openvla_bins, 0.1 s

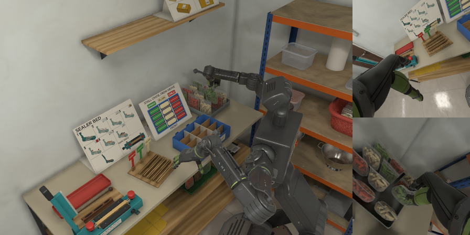R 248 -195 2199, 2 80 60, 48 -53 70, 2, tips 14 37 125, 21 55 125, 4 55 124, -10 40 66, -21 39 59. L 60 223 1395, 4 80 60, 88 26 -40, 96, tips 15 12 123, 21 -106 124, 4 -106 125, -13 -107 122, -28 -104 102. Base. Camera 1361, -4 -80 -60

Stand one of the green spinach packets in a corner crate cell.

126 116 114 128 125 126 0 128 128 128 128 128 128 128 128 128 128 128 128 128 128 128 128 128 128 128 128 128 255 128 128 128 128 128 128 128 128 128 128 128 128 128 128 128 128 128 128
